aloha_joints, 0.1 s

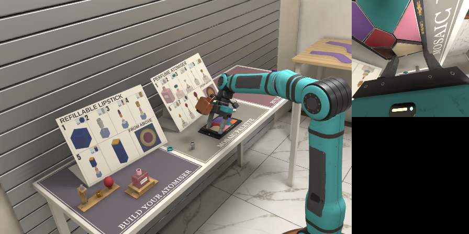R joints 34 1 107 29 82 -113, 588 -234 912, 16 47 -87, -95 32 0, 65. Camera 41 966 1701, 47 -75 -47, -87 -48 -10
[0.601, 0.022, 1.859, 0.498, 1.429, -1.965, 0.59]

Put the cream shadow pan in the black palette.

[0.601, 0.023, 1.859, 0.498, 1.430, -1.965, 0.73]
